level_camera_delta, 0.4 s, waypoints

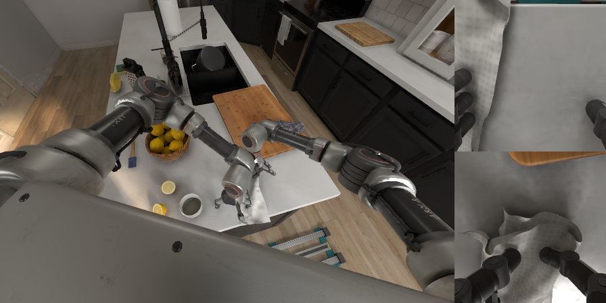R 109 700 331, 5 97 -22, 96 1 26, 16, tips 0 -18 145, 23 102 129, 0 16 146, -23 103 129. L 20 704 210, -3 100 0, -98 -3 -19, 106, tips 0 63 145, 23 -61 146, 0 -61 147, -23 -61 147. Base. Head 15 56. Camera 723, 0 83 56, 100 0 0

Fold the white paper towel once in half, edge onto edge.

R521501504501500500501t500500500i500500500m500500500r500499501 L500501500500500500499t500501499i500500500m500501500r500500500 B500500500
